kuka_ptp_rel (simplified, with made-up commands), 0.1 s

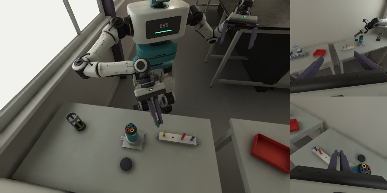R joints 69 48 -70 117 -141 78 63, 586 -183 959, 72 5 -69, 6 -100 0, 11. L joints -13 47 65 134 -72 89 -14, 352 331 1113, 70 -57 -42, -63 -78 2, 128. Torso joints 336. Base. Camera 842 -303 1487, -61 15 -78, 29 96 -4

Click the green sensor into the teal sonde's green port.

R: PTP_REL {A1 0.27, A2 4.31, A3 1.64, A4 1.41, A5 3.66, A6 -2.09, A7 -3.45}
R: GRIP(0.3)
